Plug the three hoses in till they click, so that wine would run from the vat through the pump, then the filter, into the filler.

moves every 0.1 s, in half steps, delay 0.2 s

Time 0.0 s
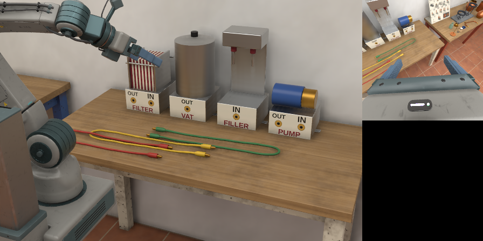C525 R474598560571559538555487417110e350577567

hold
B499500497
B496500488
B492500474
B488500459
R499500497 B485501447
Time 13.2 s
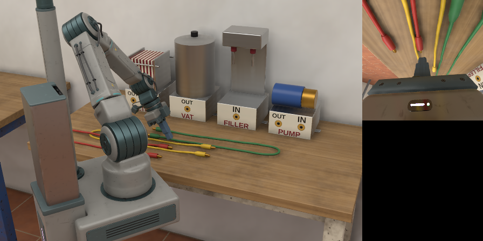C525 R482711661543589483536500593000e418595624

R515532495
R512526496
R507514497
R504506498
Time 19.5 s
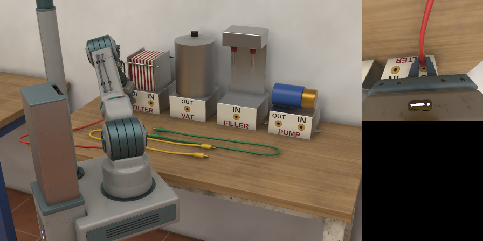C525 R434710747520589541409500542017e429618644

R512500526502498501500
R515500533
R514500532
R518500539
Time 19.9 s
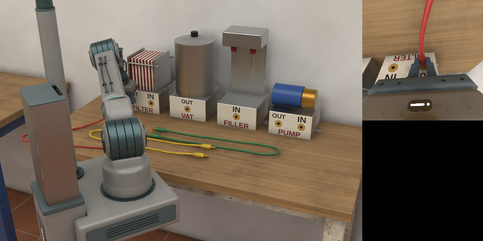C525 R435709750519589540409500542017e431621646

R517500541
hold
R510500522
R505500510
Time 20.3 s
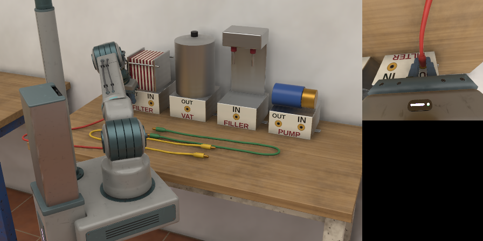C525 R436710751519591538409501542017e432625648

R502500501508500498500
R500498493
R500498496
R501498498
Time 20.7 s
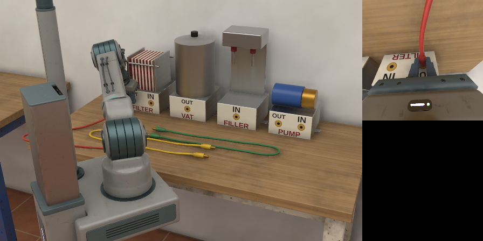C525 R436710751518589541409500541017e432622647

hold
R501498498
R501498498500500500500
hold
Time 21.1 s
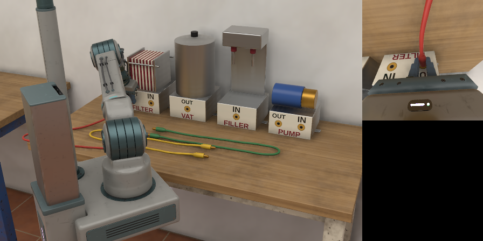C525 R436710751519589542409500542017e431622646

hold
R501498498500500500527
hold
hold
R500500500
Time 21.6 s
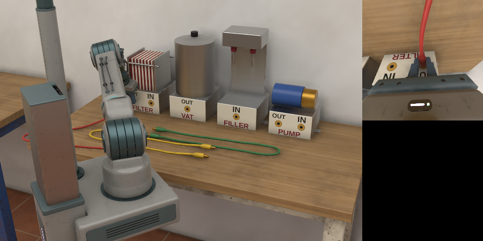C525 R436710751519589541409500542032e431622646

R499496497
R497474486
R493450473500496500500
R501436456500476500500
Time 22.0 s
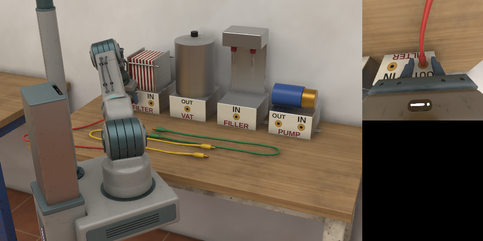C525 R436709751519589541409500541044e431622646

R516442442499454502500
R539462435499440502500
R553482432499436502500
R559498433500436500500
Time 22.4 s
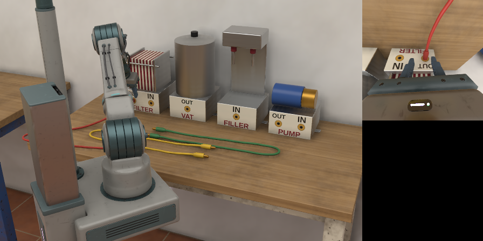C525 R437697741510589545402500522044e436606639

R564502433500438500500
R564502433499438502500
R567502433497436501500
R567502433497436501500
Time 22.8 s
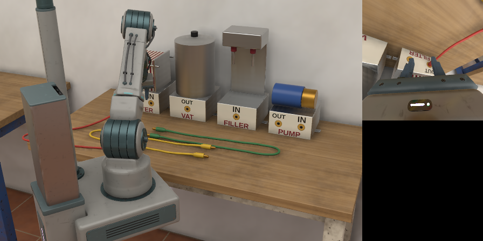C525 R450697728490589545402501478044e461594631

R567502433499436502500
R568504431499438502500
R567508428499438502500
R564516429499438502500
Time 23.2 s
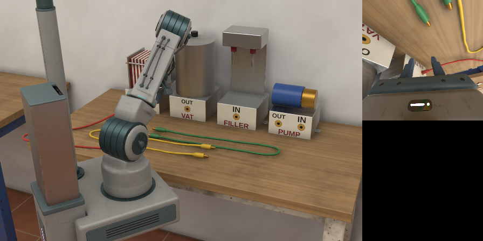C525 R463697714473589536422501438044e489594622

R558524435499440502500
R536536452500448500500
R512540472500460500500
R500530488500478500500
